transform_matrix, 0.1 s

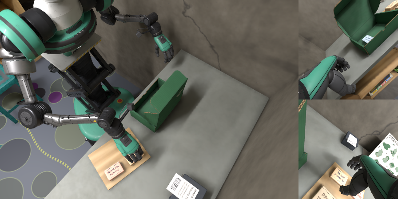R 573 -215 908, -1 -1 -100, 99 -11 -1, 65, tips 15 7 124, 21 87 125, 4 87 125, -13 88 122, -27 86 110. L 370 296 890, 7 -1 -100, -98 19 -7, 52, tips 15 -13 124, 21 -80 125, 4 -80 125, -12 -81 121, -27 -82 109. Base. Camera 754 -345 1755, -28 38 -88, 80 61 1
right matrix: 0.113 0.994 -0.007 0.573 0.993 -0.113 -0.011 -0.215 -0.012 -0.006 -1.000 0.908; gripper: 0.065; thumb: 0.015 0.007 0.124; index: 0.021 0.087 0.125; middle: 0.004 0.087 0.125; ring: -0.013 0.088 0.122; little: -0.027 0.086 0.110
left matrix: -0.186 -0.980 0.070 0.370 -0.983 0.185 -0.011 0.296 -0.002 -0.071 -0.997 0.890; gripper: 0.052; thumb: 0.015 -0.013 0.124; index: 0.021 -0.080 0.125; middle: 0.004 -0.080 0.125; ring: -0.012 -0.081 0.121; little: -0.027 -0.082 0.109
base: 0.000 0.000 0.000

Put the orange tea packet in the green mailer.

right matrix: 0.250 0.968 -0.005 0.584 0.968 -0.250 0.003 -0.220 0.001 -0.005 -1.000 0.907; middle: 0.004 0.088 0.125; little: -0.028 0.089 0.109
left middle: 0.004 -0.079 0.125; ring: -0.012 -0.080 0.121; little: -0.027 -0.083 0.109
